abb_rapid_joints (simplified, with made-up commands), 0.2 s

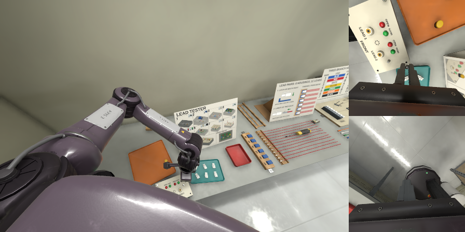R joints 66 131 -109 133 -51 -12 2, 129 -449 156, 1 1 -100, -99 12 -1, 0. L joints 74 17 -112 110 -69 -24 109, 292 29 85, 0 0 -100, 96 29 0, 8. Torso joints 829. Base. Head 20 50. Camera 125 24 755, 60 22 -77, 34 -94 0
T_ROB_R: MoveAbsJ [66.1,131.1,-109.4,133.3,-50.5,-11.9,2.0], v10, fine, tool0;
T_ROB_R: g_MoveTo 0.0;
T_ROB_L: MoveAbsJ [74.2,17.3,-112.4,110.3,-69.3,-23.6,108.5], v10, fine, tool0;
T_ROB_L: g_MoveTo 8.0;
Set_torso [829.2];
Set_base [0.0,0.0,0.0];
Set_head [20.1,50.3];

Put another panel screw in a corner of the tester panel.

T_ROB_L: MoveAbsJ [73.6,17.2,-112.8,109.9,-68.8,-24.1,108.2], v20, fine, tool0;
T_ROB_L: g_MoveTo 0.0;
Set_base [0.1,0.1,0.0];
